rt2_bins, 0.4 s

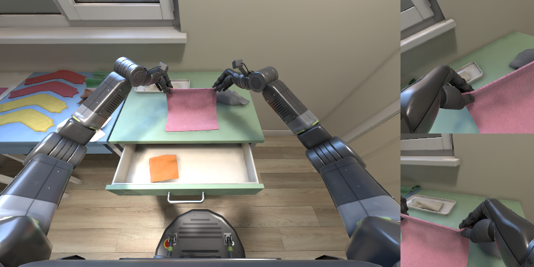R 672 -72 887, 11 65 -76, 99 0 15, 0, tips 13 38 126, 24 48 125, 3 50 127, -12 47 122, -28 49 109. L 671 141 872, 12 -31 -94, -99 5 -14, 0, tips 15 -39 126, 24 -50 126, 4 -52 126, -13 -47 121, -28 -49 109. Base. Head 0 48. Camera 131 0 1290, 58 0 -82, 0 -100 0

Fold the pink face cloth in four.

0 119 128 128 119 115 136 255 128 128 128 128 128 128 128 128 128 128 128 128 128 128 128 119 128 128 131 114 125 254 128 128 128 128 128 128 128 128 128 128 128 128 128 128 128 128 128 128 128 128
